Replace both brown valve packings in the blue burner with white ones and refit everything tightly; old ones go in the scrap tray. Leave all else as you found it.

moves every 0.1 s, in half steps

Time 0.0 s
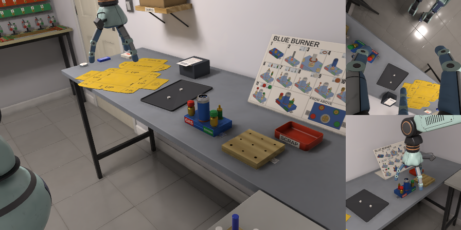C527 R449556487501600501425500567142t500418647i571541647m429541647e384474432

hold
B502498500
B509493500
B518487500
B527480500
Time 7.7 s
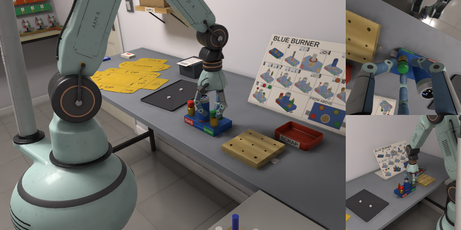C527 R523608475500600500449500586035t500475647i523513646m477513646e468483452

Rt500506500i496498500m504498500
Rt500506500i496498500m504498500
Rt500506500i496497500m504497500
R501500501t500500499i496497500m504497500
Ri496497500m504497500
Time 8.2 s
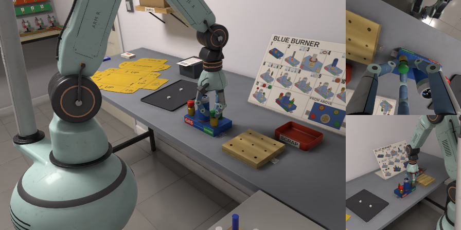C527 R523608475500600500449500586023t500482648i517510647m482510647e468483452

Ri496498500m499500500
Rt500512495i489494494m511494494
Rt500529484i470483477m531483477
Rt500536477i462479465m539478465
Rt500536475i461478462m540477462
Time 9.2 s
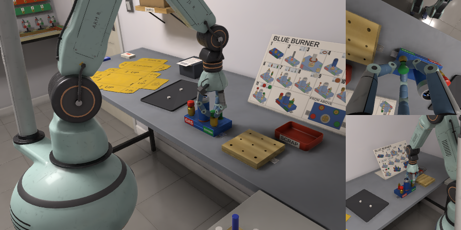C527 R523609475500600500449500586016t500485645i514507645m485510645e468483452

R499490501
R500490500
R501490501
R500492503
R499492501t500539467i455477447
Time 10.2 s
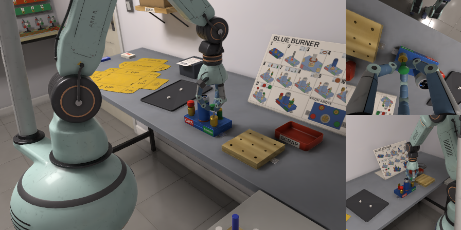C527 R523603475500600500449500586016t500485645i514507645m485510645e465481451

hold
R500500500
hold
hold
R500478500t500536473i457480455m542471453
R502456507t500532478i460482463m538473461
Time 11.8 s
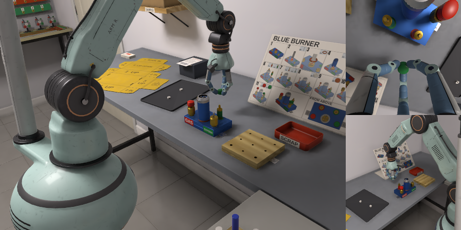C527 R535607514499600500449500586019t500483647i514508646m483509646e477495469

R515572548501500499500t499508497i491496495
R509576528t499508497m513492493
R505566513t499508496
R500550503t499508496i492497496
R499534499t499508496m513493493
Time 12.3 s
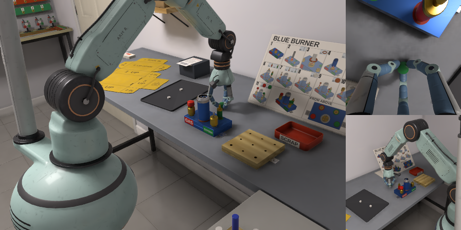C527 R536624519500600500449500586019t500483647i514509646m483509646e485506477

R500520500t499508496
hold
hold
Rt499506498i493497497m509494495
Rt500502499i498499499m503498498
Rt500499500i501501500m499500500
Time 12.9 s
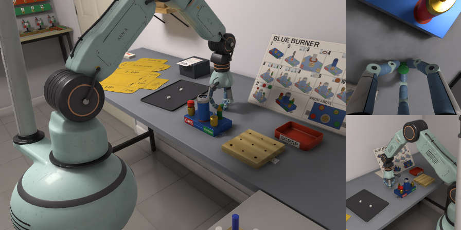C527 R536626519500600500449500586020t500483646i515509646m483510646e485507477

Rt500497500i503502500m498501500
Rt500494500i504502500m496502500
Rt500489500i508505500m492505500
Rt500488501i507504501m490505501
Rt500489501i506503501m491505501
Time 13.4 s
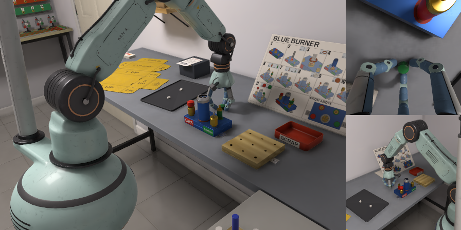C527 R536626519500600500449500586036t500474646i522513646m477514646e485508477

R499500499i505502501m493503501
R499484499i502501501m496502501
R500462497t500504499i496498499m504498499
R498436487500504500500t500509498i490495497m511494497
R492422473500508500500t500511497i488493495m513492496
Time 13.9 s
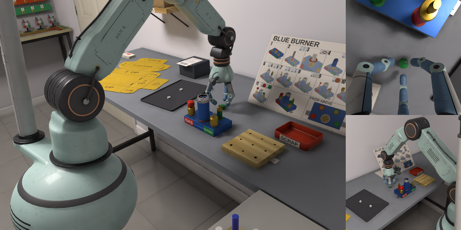C527 R536618518500600500450500587037t500472646i521512646m476514645e482503475

R485422452500512500500t500499501i502501501m499500501
R479428433499516501500t500497502i507504503m495503503
R476438421499520501500m494504503
R473444416499520501500i504502501
R473446413499520501500i502501500
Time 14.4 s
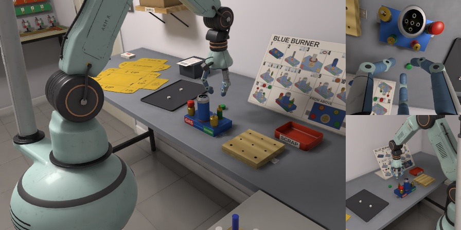C527 R530600500500600501464499593039t500472647i523514647m476514647e471487461

R473448413499522501500
R471456411497522500500
R474472414499522499500
R479512433499518501500
R485554452499512501500
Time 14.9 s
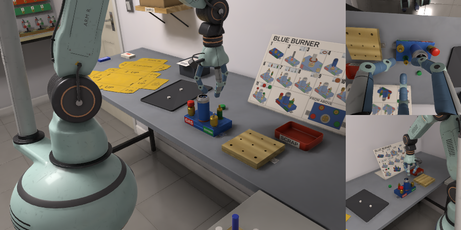C527 R523592478500600501483499598040t500472647i524514647m476514647e460479449

R494574477
R498572493
R499566499
R500558500
R500544500
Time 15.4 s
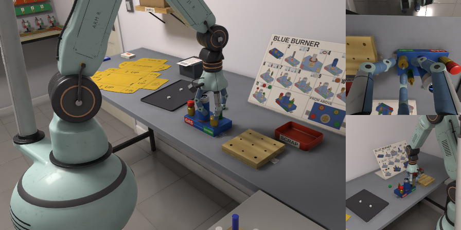C527 R523610475500600500484500599040t500472647i524514647m476514647e469484453

R499534501
R499518501
R500506500
hold
hold
Rt500505500i495497500m505497500
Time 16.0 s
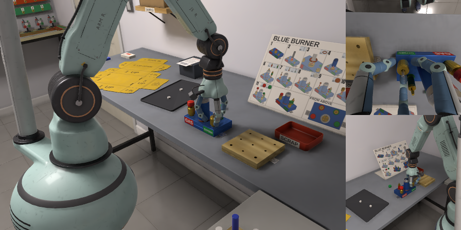C527 R523615475500600500484500599040t500472647i524514647m476514647e472486454

hold
Rt500505500m505497500
Rt500505500i495497500m505497500
Rt500505500i495497500m505497500
Rt500505500i495497500m505497500
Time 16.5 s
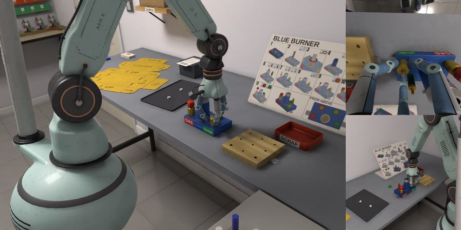C527 R523615475500600500484500599025t500480647i517510647m482510647e472485454

Rt500500499i495497500m500500499
Rt500507497i492495496m509495495
Rt500513493i484491490m517490490
Rt500514494
R501500499500498500500
R501498499500488500500t500512495i486492492
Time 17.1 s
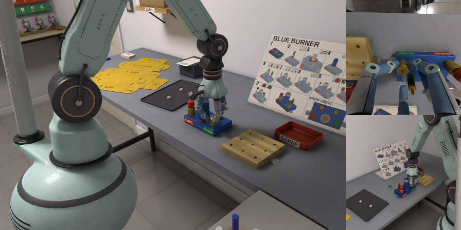C527 R523615475500600500484500599021t500481646i515509646m483510646e472486454

R500498500500472500500m516489492
R500498500500448500500
R500498500501426501500
R500500500501416501500
R500500500500420500500t500513494i485490491m518491490
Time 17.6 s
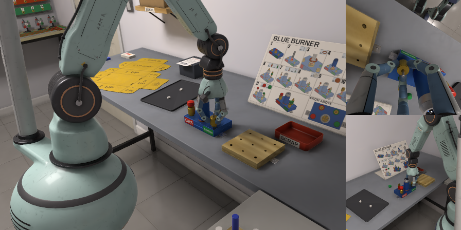C527 R523615475500600500437500577021t500481646i515510646m483509647e472486454

R500500500500450500500t500515493i483488490m520490489
R500500500500480500500t500516492i481487488m522489487
Rt500517492i480487487m523488487
hold
R500498500501502501500t500511495i487491492m515492492
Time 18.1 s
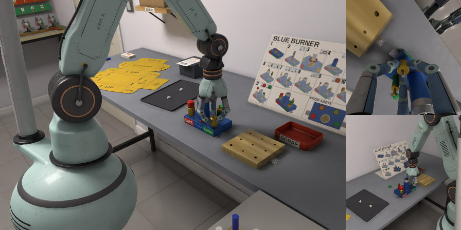C527 R523615475500600500420500561020t500482646i515509646m484509647e472486454

R500500500506502503500t500509496i490492494m513494494
R501500501509500505500t500508497i492493495m511495495
R501500499510500507500t500507498i493494496m510496496
R501500499511500505500t500506497m508496496
R500500500511500505500i493495496
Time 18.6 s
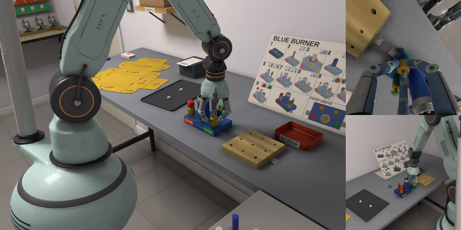C527 R523615475496600506421493561022t500481647i516509647m484510647e474486452

R500500500511500508500t500505498m507496497
R501500499511500508500i493495497
R501502499513500507500i494496497
R501502499511500505500
R500500500510500507500m506496497
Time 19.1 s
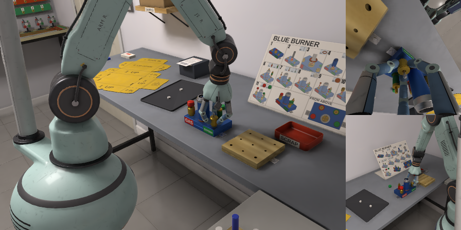C527 R523615475490598517422482559022t500481646i517509647m484510647e477487450

R500502500511500508500
R500502500513500507500
R500502500513502507500i493496497
R500502500513500507500i492495496m507495496
R500502500510500507500i493496497m506495497
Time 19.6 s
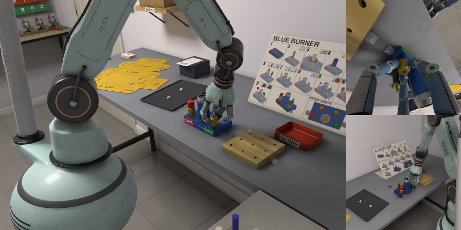C527 R523615475484595528423470557023t500481646i517509647m484510647e480489448

R500502500510500507500i492495496m507495496
R500502500513500507500t500506498i491495496m508494496
R500502500513500507500
R500502500511500508500
R500502500511500508500i490495495m509494495
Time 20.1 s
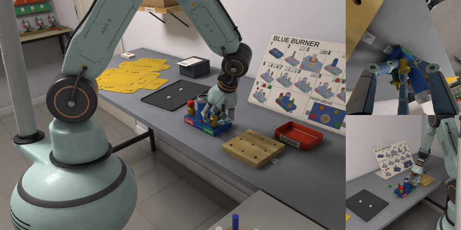C527 R523615474479591536425461553023t500481646i517509647m483510647e484491446

R500502500511502508500t500507498
R500504500511504508500
R499504501512506511500
R499502501509508511500
R499502501506506508500
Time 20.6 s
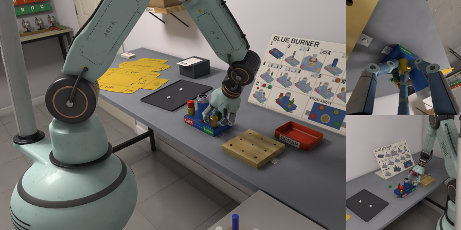C527 R524615474473585546431450552024t500481646i518510647m483511647e488494444

hold
hold
R496502502500502503500t500505498i492496496m507495496
R496502502499504504500t500502500i497499499m503499499
R497502500497510506500t500499500i501501500m499501500
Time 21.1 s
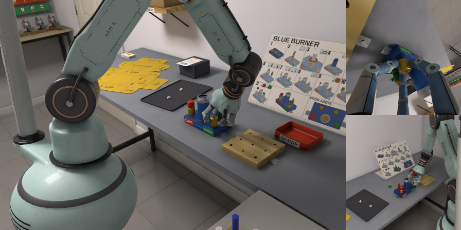C527 R524615474472584547433448553024t500481646i518510647m482509647e489494443

R497502500496516510500t500497500i503502500m497502500
R497502500490528519500t500495500i504502500m496503500
R499502501485544527500t500491500i506504499m492505499
R499502501478566537500t500491500m494504500
R500500500473582546500m497502500
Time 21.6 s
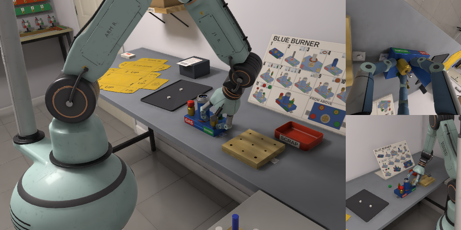C527 R524616474472584547460445573037t500474646i523513647m477513647e489494443

R500500500470588549500t500494501i501501500
R500502500470590552500t500495501
R499502499470590552500
R500502500469592553500
R500500500470592552500t500503500
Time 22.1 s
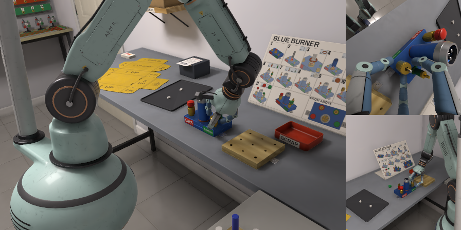C527 R524616474472584547559477577045t500467647i525514646m475515647e489494443

R500500500470592552500t500504500
R500500500470590552500t500504500
R500500500469592553500
R500500500470590552500m498500500
R500500500470592552500m498500500
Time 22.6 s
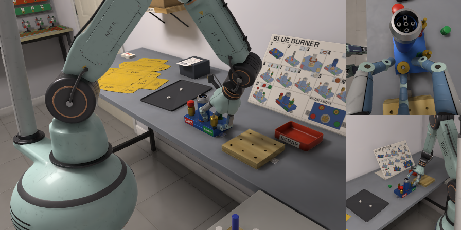C527 R524616474472584547595530504041t500471647i525515646m476514647e489494443

R500500500469592553500m498500500
R500500500469592553500m498500500
R500500500470592552500m499500500
R500500500469590550500
R500500500470590552500
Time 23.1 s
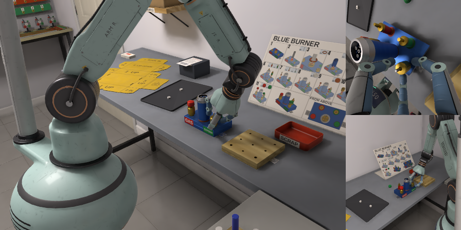C527 R524616474472584547541555427042t500471647i525515646m475514647e489494443

R500500500470592552500
R500500500470592552500
R500500500469590550500
R500500500469590553500
R500500500469592553500
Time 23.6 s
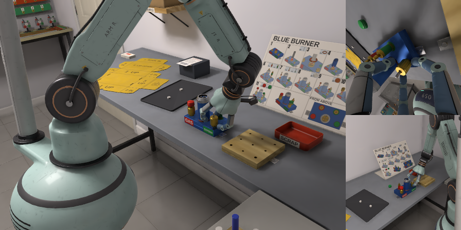C527 R523616474472584547447527420041t500471647i525514646m475514647e489494443

R500502500470590552500
R500502500471586547500
R500500500481554532500
R500500500493518510500
R500500500499504501500
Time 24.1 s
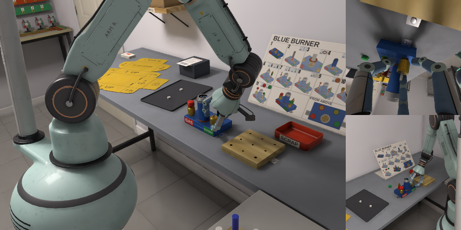C527 R524616474472584547408491462042t500471647i525514646m475514647e489494443

hold
hold
R500500500501496499500t500505500i496498500m504498500
R499500501501494499500
R499500501503490494500t500505500i496498500m504498500
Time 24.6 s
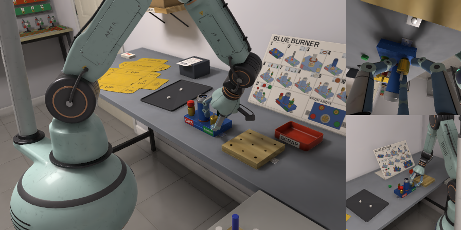C527 R523616474472584547409492460036t500475647i522513646m477513647e489494443

R500500503505484491500t500505500i496497500m504498500
R499500501510472484500t500505500i496497500m504498500
R500500500515456476500t500505500i500499500m504498500
R500500500523434461500t500505500i501500500m504498500
R501500501529418453500t500501499i499498499m501499499
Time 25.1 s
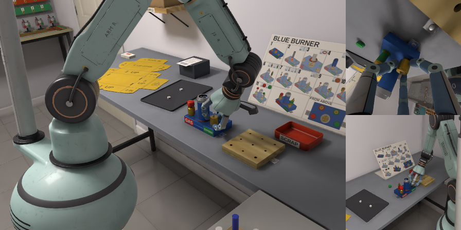C527 R523616474472584547428515432028t500480647i521513647m481511647e489494443

R500500500530410448500t500504498i493495498m505497498
R500500500530408448500t500507496i488492495m508496496
R500500500531408447500t500507497i490492496
R500500500533408448500
R500498500531410450500t500506497i494493497m505499498
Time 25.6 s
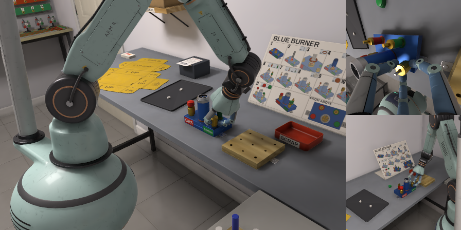C527 R523616474472584547517552416024t500480647i518512646m483509646e489494443

R500498500531410450500t500505498i497494498m504500499
R500498500531406447500
R500500500533408448500t500506497m505499499
R501500501533408448500t500507497m506498499
R501502501531410450500t500508497i495498498m507498498
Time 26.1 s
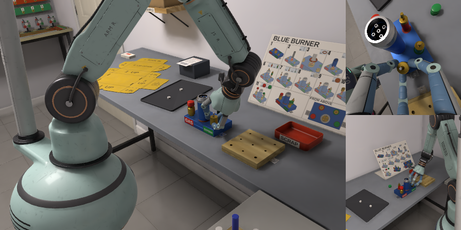C527 R523615474472584547589541480025t500480647i518509646m481509646e489494443

R500502503531408447500i494497498m508498498
R500502503531410450500t500508497
R502502504533408448500i493496497m509499498
R502502504531408450500t500506497i492495496m509500498
R500502503530408448500
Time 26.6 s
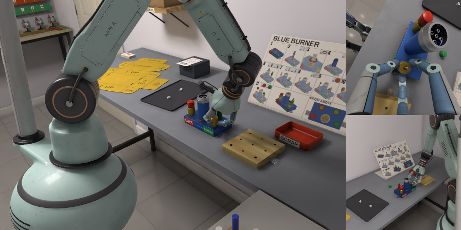C527 R523615474472584547577490563024t500482646i518512647m481508646e489494443

R500502503533408448500
R500502503533410448500
R500502503533410448500i493492496
R500502503530410448500
R500502506531406447500
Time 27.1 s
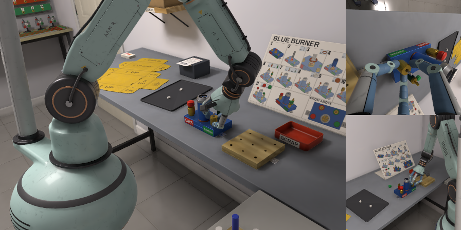C527 R523615474472584547492449586024t500482645i518512647m483511646e489494443

R500502506533406448500t500505499m507496497
R500504506530414451500
R497504506519448471500
R497502506508480489500i493496497m508494496
hold
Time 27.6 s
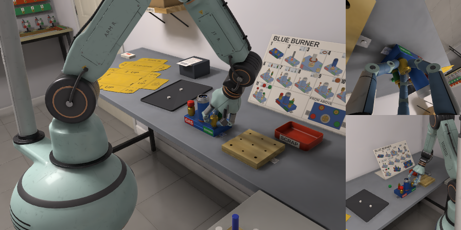C527 R524615474472584547432449552024t500481646i517509646m482511647e489494443

hold
R497502503500502503500t500505499i495498498m507496497
R497502503499504504500t500502499i498499499m502499499
R497502503499510507500t500499500i501500500m499501500
R499502501496518510500t500497500i503501500m497501500
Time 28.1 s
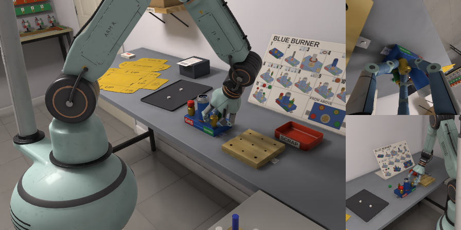C527 R524615474472584547434448555026t500480646i518510646m481512647e489494443

R499502501490530519500t500495500i504503500m496502500
R499502501485546527500t500492500i507505500m494503499
R499502501478566537500t500492500i505504500
R500500500473584546500m497501499
R500500500470590552500t500498501m499500500
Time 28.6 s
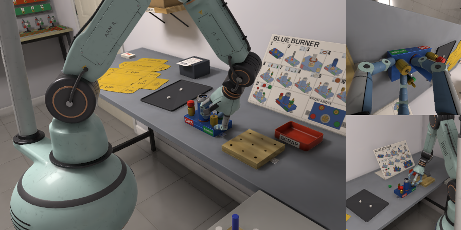C527 R524615474473584547496450586042t500470646i525514646m475515646e489494443

R500500500470592552500
R500500500470592552500
R500500500470590552500t500501500
R500500500470590552500
R500500500469592553500i500500501
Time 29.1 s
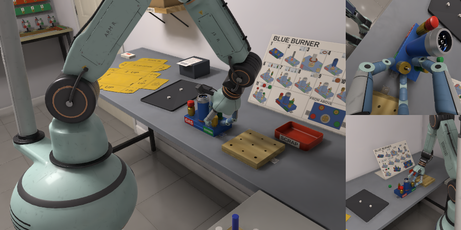C527 R524615474472584547579492561042t500471647i525514646m475514647e489494443

R500500500469592553500
R500500500470592552500
R500500500470590552500
R500500500469592553500
R500500500469592553500
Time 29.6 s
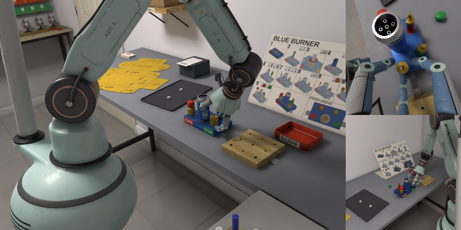C527 R523615474472584547591539486042t500471647i525514647m475514647e489494443

R500500500469592550500
R500500500469592550500
R500500500470592552500
R500500500469592553500
R500500500470590552500
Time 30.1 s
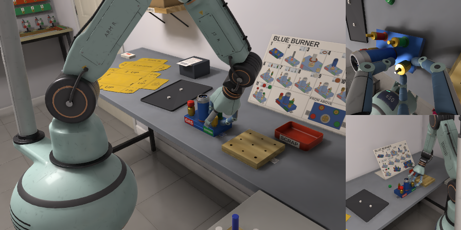C527 R524615474472584547513552415042t500471647i525514647m475514647e489494443

R500500500470592552500
R500500500469592553500
R500500500469590550500
R500500500467592552500
R500500500470590552500
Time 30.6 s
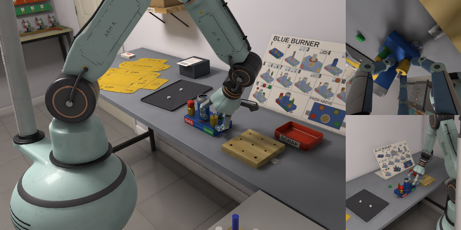C527 R524615474472584547432517429042t500471647i525514647m475514647e489494443

R500500500473586549500
R500500500482554530500
R500500500492520511500
hold
hold
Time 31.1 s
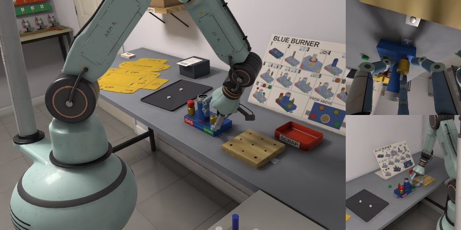C527 R524615474472584547408490462042t500471647i525514647m475514647e489494443

R500500500501496499500t500506500i495497500m504498500
R499500501503494497500
R499500501503492494500t500506500i495497500m504498500
R499500501505486491500t500506500i495497500m504497500
R499500501511470483500t500505500i495497500m504497500
